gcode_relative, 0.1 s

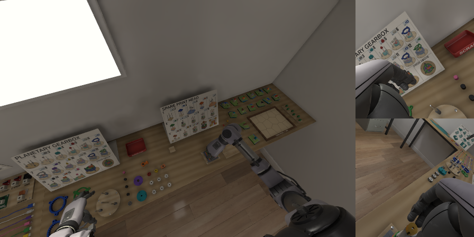R 319 -336 104, 0 0 -100, -19 98 0, 21, tips 15 29 124, 22 65 126, 5 65 125, -11 40 63, -27 38 56. L 369 320 220, 0 0 -100, -100 0 0, 96, tips 15 12 123, 26 -105 124, 5 -106 125, -16 -106 122, -40 -102 103. Base. Head -28 58. Camera 221 -32 910, 47 -25 -85, -47 -88 0

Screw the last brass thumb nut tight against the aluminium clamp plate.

T1 G91 G1 X-0.4 Y-0.6 Z0.5 A0.0 B0.0 C0.0 S20.5
T1 M100 (thumb) 0.8 0.9 0.0
T1 M100 (ring) 0.2 0.0 1.4
